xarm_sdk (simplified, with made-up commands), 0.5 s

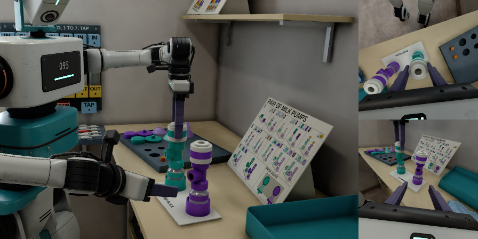R 477 -156 149, 31 86 -41, 94 -34 0, 73. L 440 159 197, 0 1 -100, -37 93 1, 59. Base. Camera 714 -959 529, -23 94 -25, 97 24 3
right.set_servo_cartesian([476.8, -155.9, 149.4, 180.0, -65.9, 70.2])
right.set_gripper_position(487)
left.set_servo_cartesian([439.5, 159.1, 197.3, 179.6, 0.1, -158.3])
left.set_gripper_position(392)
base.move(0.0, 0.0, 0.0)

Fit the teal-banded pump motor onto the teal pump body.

right.set_servo_cartesian([476.8, -155.9, 149.7, 180.4, -65.8, 69.8])
left.set_servo_cartesian([439.0, 159.8, 170.9, 179.7, 0.1, -158.3])
left.set_gripper_position(321)
